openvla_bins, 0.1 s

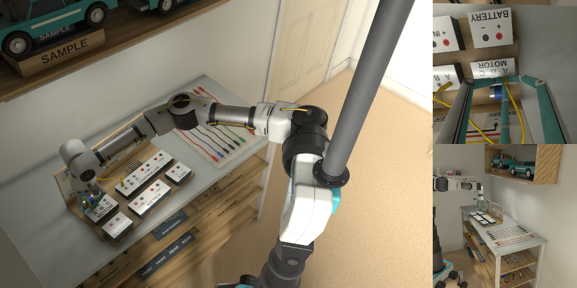R -455 229 1456, -5 68 73, -96 16 -21, 4, tips 0 -6 198, 10 8 199, -6 4 198. Base. Camera 2107, 4 -68 -73

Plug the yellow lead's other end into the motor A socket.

128 128 128 128 128 128 28 129 129 127 130 129 129 127 124 127 128 128 128
